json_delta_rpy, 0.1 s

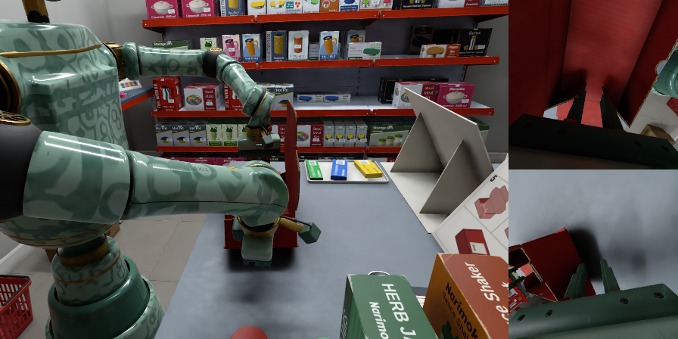R 509 -194 904, -1 45 -89, -8 -89 -45, 26. L 497 101 921, 0 -2 -100, -100 -6 0, 28. Base. Camera 533 -674 1301, -6 91 -41, 100 5 -3

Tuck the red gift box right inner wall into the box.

{"right": {"position": {"x": -0.5, "y": 10.7, "z": 6.1}, "rotation": {"roll": 0.8, "pitch": -0.8, "yaw": 1.4}, "grip": 0.35}}
